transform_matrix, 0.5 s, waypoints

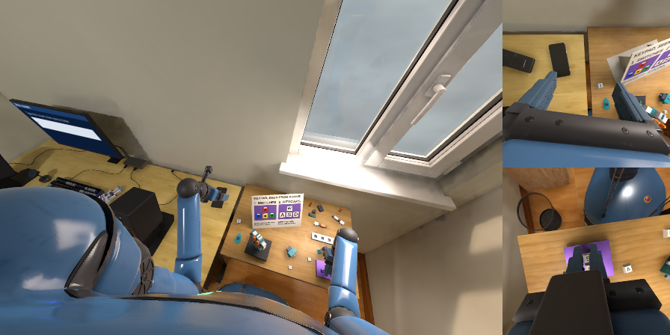R 336 -288 805, -45 2 -89, -4 100 4, 15. L 467 291 1039, 51 -11 -85, -21 -98 -1, 94. Base. Camera 105 22 1711, 63 18 -76, 28 -96 0
right matrix: -0.891 -0.035 -0.453 0.336 -0.050 0.999 0.020 -0.288 0.451 0.041 -0.891 0.805; gripper: 0.015
left matrix: 0.831 -0.213 0.514 0.467 -0.184 -0.977 -0.108 0.291 0.526 -0.005 -0.851 1.039; gripper: 0.094
base: 0.000 0.000 0.000

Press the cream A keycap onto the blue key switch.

right matrix: -0.861 -0.231 -0.454 0.340 -0.218 0.973 -0.081 -0.279 0.460 0.030 -0.887 0.824; gripper: 0.030
left matrix: 0.833 -0.212 0.511 0.467 -0.184 -0.977 -0.106 0.291 0.522 -0.005 -0.853 1.039
